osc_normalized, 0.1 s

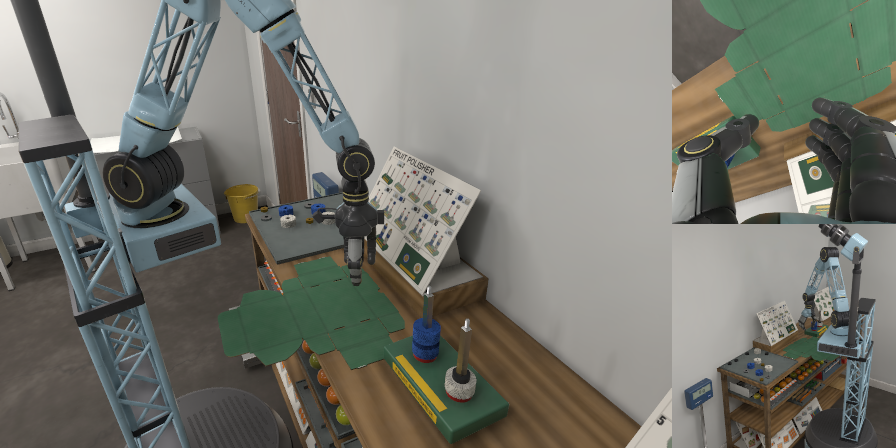R 437 -333 167, 0 -1 -100, 67 74 -1, 69, tips 0 -47 176, 30 45 178, 0 46 178, -30 44 178. Base. Camera -86 -1053 740, 48 75 -45, 83 -56 -5

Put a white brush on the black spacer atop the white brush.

[0.021, 0.145, 0.008, -0.001, 0.000, -0.056, 0.09, 0.000, 0.000, 0.000, 0.000, 0.000, 0.000, 0.000, 0.000, 0.000, 0.000, 0.000, 0.000, 0.000, 0.000, 0.000]
